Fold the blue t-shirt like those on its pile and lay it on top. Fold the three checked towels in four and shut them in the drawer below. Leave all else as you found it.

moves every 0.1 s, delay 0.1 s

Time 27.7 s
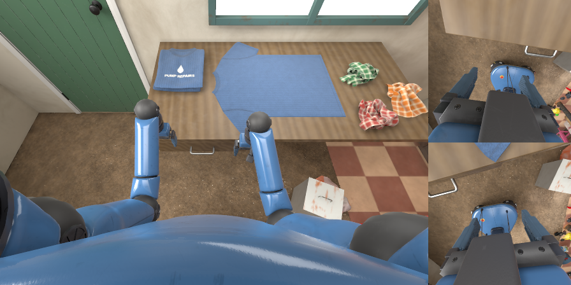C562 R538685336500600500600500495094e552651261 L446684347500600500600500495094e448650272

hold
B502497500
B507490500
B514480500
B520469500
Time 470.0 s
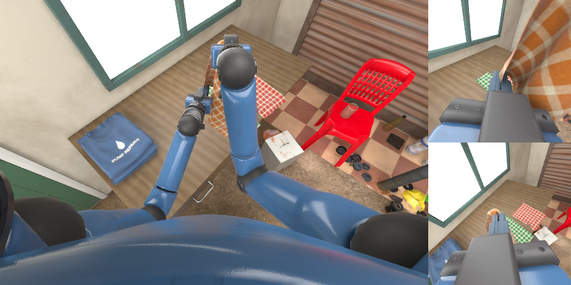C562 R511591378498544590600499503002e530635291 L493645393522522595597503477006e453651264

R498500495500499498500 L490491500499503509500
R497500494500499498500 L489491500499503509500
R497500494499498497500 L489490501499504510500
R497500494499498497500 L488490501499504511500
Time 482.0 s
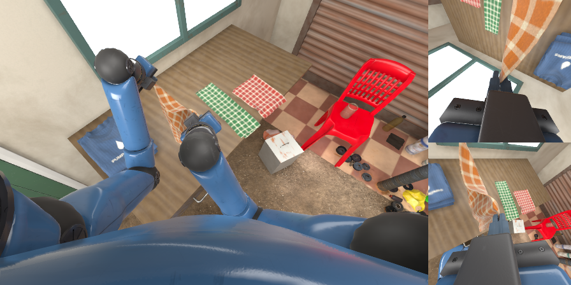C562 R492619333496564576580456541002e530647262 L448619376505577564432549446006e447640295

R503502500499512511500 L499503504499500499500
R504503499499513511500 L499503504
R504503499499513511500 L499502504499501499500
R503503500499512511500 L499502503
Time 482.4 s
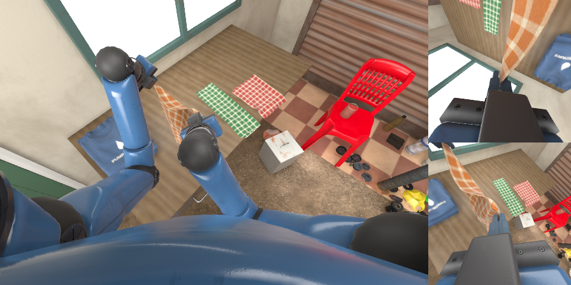C562 R494620333500565576592471525002e531647262 L448620378506578562432549445006e446640296

R503502500499511510500 L499502503499500500500
R502502500499509508500 L500502503
R502501500499507507500 L500502502
R501500500499504504500
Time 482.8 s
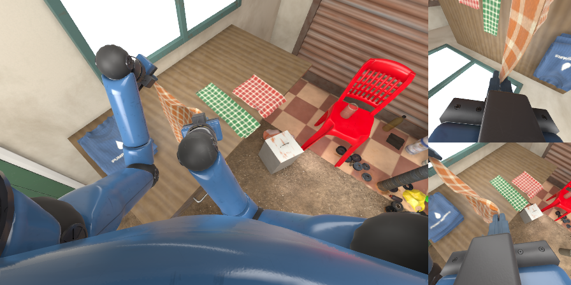C562 R495621333502567575598485511002e531647262 L448621379506579561432548445006e446640296

hold
R500500499
hold
hold
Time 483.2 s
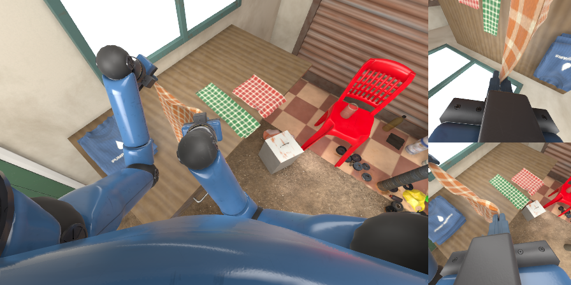C562 R495621333503567574599487508002e531647262 L448621379506579561432548445006e446640296

hold
hold
hold
hold
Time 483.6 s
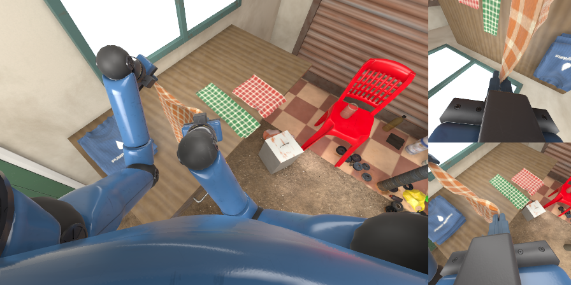C562 R495621333503567574599487509002e531647262 L448621379506579561432548445006e446640296

hold
hold
hold
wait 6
B493504500
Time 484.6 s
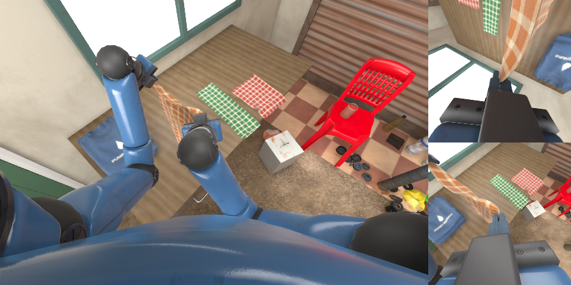C562 R495621333503567574599487509002e531647262 L448621379506579561432548445006e446640296

B482510500
R499499497501501500500 B473515500
R496497493 B471516500
B477513501
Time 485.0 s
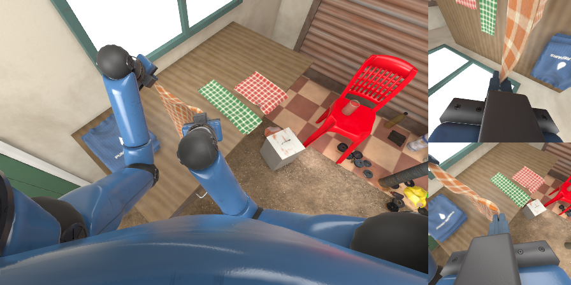C562 R495621333503567574599487508002e530647261 L448622379506579561432548445006e446640295

B488507501
L504502505499500500500
hold
L507504511
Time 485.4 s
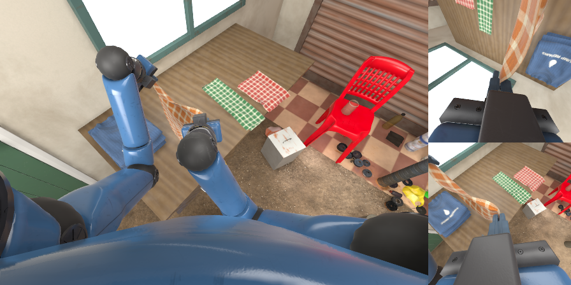C562 R495621333503566575599487508002e531647263 L448621380507579561432549445006e447640297

hold
hold
hold
hold
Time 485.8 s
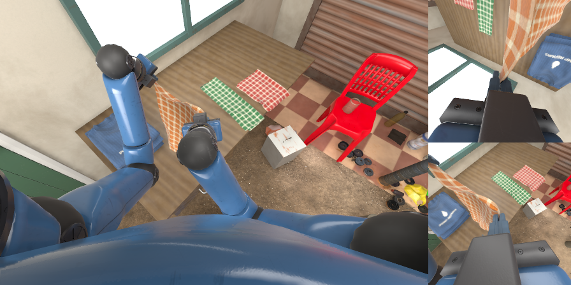C562 R495621333503567574599487508002e531647262 L448621380506579561432548444006e446639297

hold
hold
hold
hold
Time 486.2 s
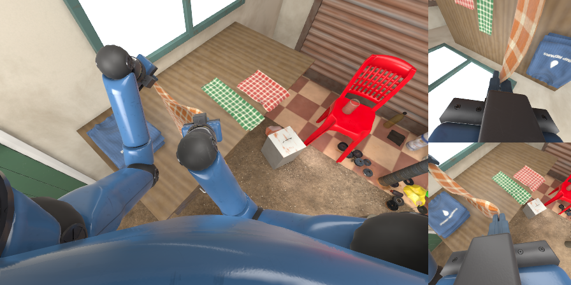C562 R495621333503567574599487508002e530647262 L448622379506579561432548444006e446639296

hold
R502506499498499499500 L502506500499500499500
R507514503496499498500 L506515504498501498500
R511522509494498497500 L511523509497501498500
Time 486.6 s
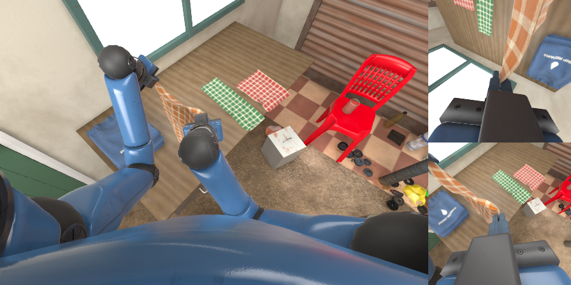C562 R497624334503569572599486509002e533648263 L449625381508580560433548444006e447640296

R514526512493498496500 L514527512496501498500
R515527512493498496500 L515528513495501498500
R514526511493498496500 L513527511495501498500
R512523508493498497500 L510523508496501498500
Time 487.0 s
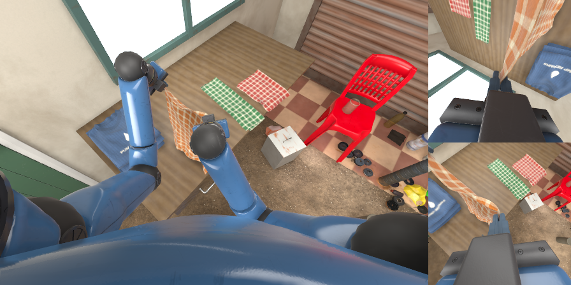C562 R503636339506576565597481514002e538649261 L455637385511584553433546442006e448641294

R508517505495498498500 L508517506497501498500
R504509502 L504509503
R501502500499500499500
L500500499
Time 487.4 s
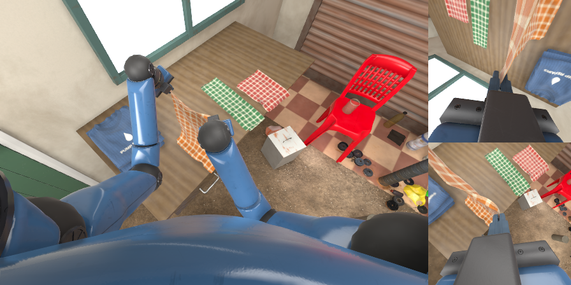C562 R505641341506579561596480516002e540650262 L457642388513585551433545441006e449641294

hold
hold
hold
hold
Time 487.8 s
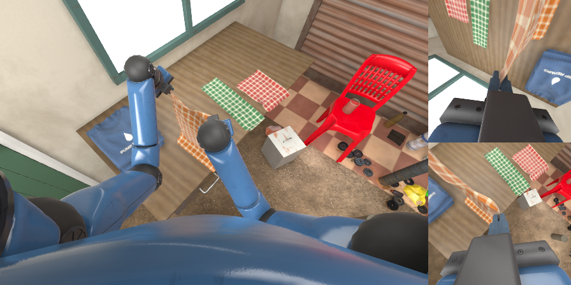C562 R505641341507579561596479516002e540650262 L457642387513585551433546441006e449641294

L499499499
hold
hold
hold
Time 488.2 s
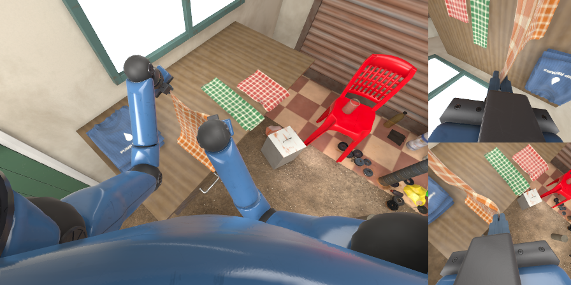C562 R505641341507579561596479516002e540650262 L457642387513585551433546441006e449641294

hold
B501499500
B508493500
B516486500
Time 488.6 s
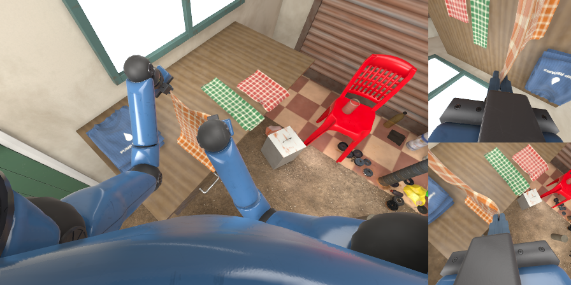C562 R506641341507579561596479516002e541650263 L457642388513585551434546441006e450641295

B524480501
B527477500
B527477500
B523481500
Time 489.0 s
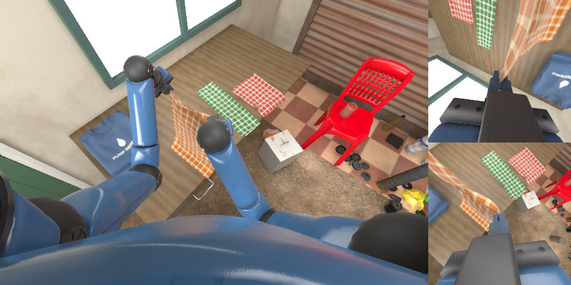C562 R505641340507579560597480516002e539650261 L457642387513585551433545441006e448641293

B516487500
B506494500
hold
hold
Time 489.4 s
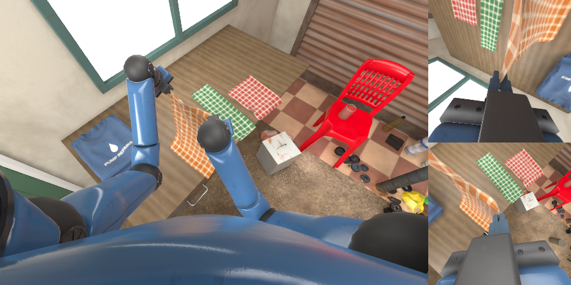C562 R505641340506579560597480517002e539649261 L457642387513585551433545441006e448641293

hold
hold
hold
hold
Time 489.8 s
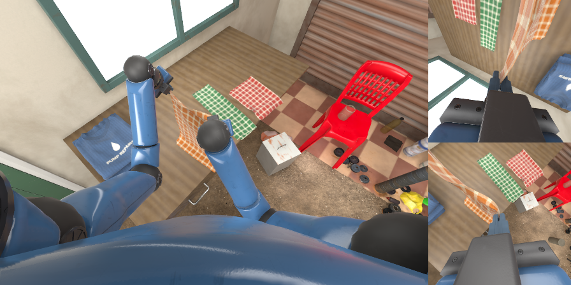C562 R505641341507579561596479516002e540650262 L457642387513585551433546441006e449641294

hold
hold
hold
hold
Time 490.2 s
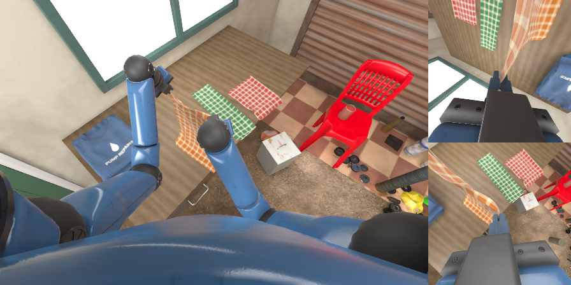C562 R505641341507579561596479516002e540650262 L457642387513585551433546441006e449641294

hold
hold
hold
R505507505498499499500 L505507505
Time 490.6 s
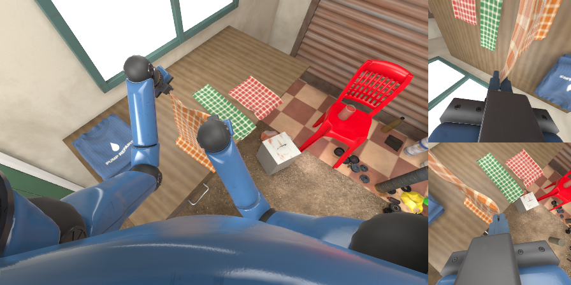C562 R505641341507579561596479516002e539650262 L457642387513585551433545441006e448641294

R509514509496498498500 L510514509500500499500
R513519513495497497500 L513519513501500499500
R516522516494496497500 L515522516501501499500
R518525518494496497500 L518525518501501498500
